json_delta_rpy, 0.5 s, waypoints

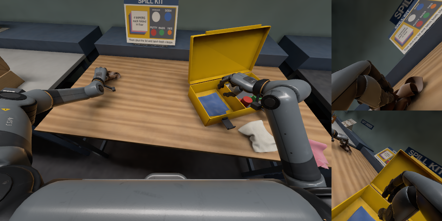R 506 -277 181, 36 20 -91, 80 43 41, 23, tips 17 27 123, 25 67 125, 6 66 124, -13 40 67. L 780 421 57, 70 21 -68, -70 -1 -72, 0, tips 17 -37 124, 24 -51 125, 6 -48 125, -14 -42 56. Base. Head 0 55. Camera 122 0 560, 57 0 -82, 0 -100 0

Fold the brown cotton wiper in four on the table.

{"right": {"position": {"x": 0.0, "y": -0.1, "z": 0.2}, "thumb": {"thumb_x": -0.4, "thumb_y": -1.0, "thumb_z": 0.6}, "index": {"index_x": -0.1, "index_y": -0.1, "index_z": 0.0}, "middle": {"middle_x": 0.0, "middle_y": -0.4, "middle_z": -0.1}, "ring": {"ring_x": -0.2, "ring_y": 0.0, "ring_z": 0.1}}, "left": {"position": {"x": -3.2, "y": -3.2, "z": 41.0}, "rotation": {"roll": 0.0, "pitch": 0.0, "yaw": -0.1}, "thumb": {"thumb_x": 2.0, "thumb_y": -20.6, "thumb_z": -7.1}, "index": {"index_x": -0.9, "index_y": 10.0, "index_z": -3.7}, "middle": {"middle_x": 0.0, "middle_y": 8.4, "middle_z": -4.4}, "ring": {"ring_x": 0.2, "ring_y": 0.8, "ring_z": 0.5}}}
